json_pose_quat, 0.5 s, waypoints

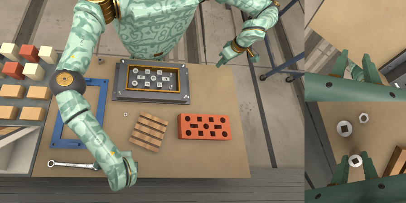R 624 -354 40, 0 1 -100, -94 33 0, 27. L 356 242 109, 1 0 -100, 13 -99 0, 31. Base. Camera 581 -295 691, -26 21 -94, 37 92 10
{"right": {"position": [0.624, -0.354, 0.040], "rotation": [0.003, -0.580, 0.815, 0.001], "gripper": 0.027}, "left": {"position": [0.356, 0.242, 0.109], "rotation": [0.001, 0.998, 0.063, 0.004], "gripper": 0.031}, "base": [0.000, 0.000, 0.000]}

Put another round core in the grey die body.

{"right": {"position": [0.574, -0.299, 0.109], "rotation": [0.001, -0.702, 0.712, 0.002], "gripper": 0.019}, "left": {"position": [0.355, 0.242, 0.109], "rotation": [0.001, 0.998, 0.063, 0.005]}}
